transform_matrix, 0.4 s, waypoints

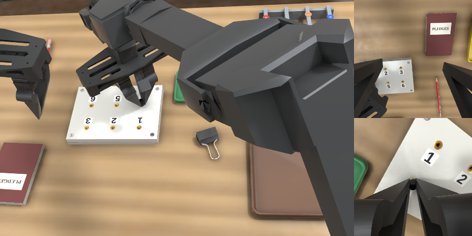R 414 -123 31, 1 0 -100, -67 74 -1, 6. L 284 -11 169, 0 0 -100, 2 100 0, 66. Camera -2 -323 592, 55 19 -81, 18 -98 -11
right matrix: -0.740 -0.673 0.010 0.414 -0.673 0.740 -0.003 -0.123 -0.005 -0.009 -1.000 0.031; gripper: 0.006
left matrix: -1.000 0.023 -0.004 0.284 0.023 1.000 0.000 -0.011 0.004 0.000 -1.000 0.169; gripper: 0.066

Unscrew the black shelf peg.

right matrix: 0.051 -0.999 -0.005 0.412 -0.999 -0.051 0.006 -0.121 -0.006 0.004 -1.000 0.031; gripper: 0.000
left matrix: -1.000 0.023 -0.004 0.284 0.023 1.000 -0.002 -0.011 0.004 -0.002 -1.000 0.170
